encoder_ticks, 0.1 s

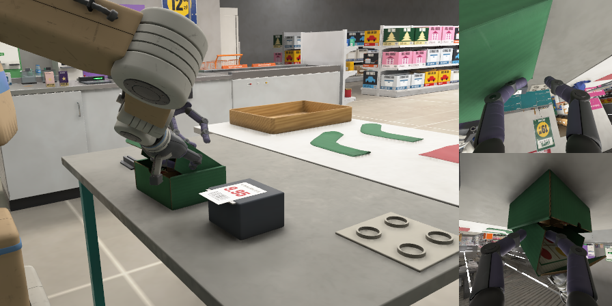R joints 69 44 -108 117 0 -38 -11, 439 -93 102, 61 54 -58, -66 75 0, 30, tips 0 -23 146, 0 24 147. L joints 90 13 -114 69 -25 14 -15, 537 3 125, 24 -62 -74, 97 21 14, 30, tips 0 23 146, 0 -23 147. Torso joints 526. Base. Camera 27 -927 358, 53 81 -24, 83 -55 -3
2832,2545,822,3384,2045,1611,1918,30,0,-23,146,0,24,147,3077,2193,751,2828,1767,2202,1879,30,0,23,146,0,-23,147,526,0,0,2048

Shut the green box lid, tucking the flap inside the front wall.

2827,2555,818,3398,2052,1615,1903,30,0,-23,146,0,23,147,3076,2194,751,2830,1768,2198,1878,32,0,24,146,0,-25,147,526,0,0,2048
